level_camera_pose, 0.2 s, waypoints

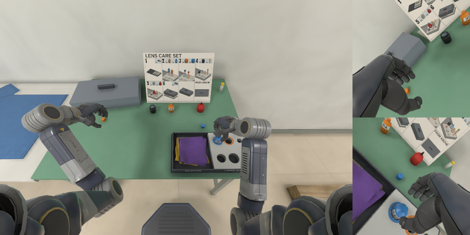R 208 565 347, 0 100 0, -21 0 98, 49, tips 15 15 124, 21 79 125, 4 78 126, -12 79 122, -28 81 109. L -338 496 376, 2 99 14, -17 14 -98, 40, tips 15 -19 124, 21 -74 125, 4 -74 125, -12 -75 122, -28 -77 109. Base. Head 0 52. Camera 1499, 0 78 62, 100 0 0
R552641337500600500479500598049t500500500i500500500m500500500r500500500l500500500 L415624344502599514483514402040t500500500i500500500m500500500r500500500l500500500 B500500500 E500500

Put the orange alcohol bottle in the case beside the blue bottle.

R543634346501600500479500598049m500501500r500501500l500501500 L415624344502599514483514402039r500499500l500499500 B499500500 E500499
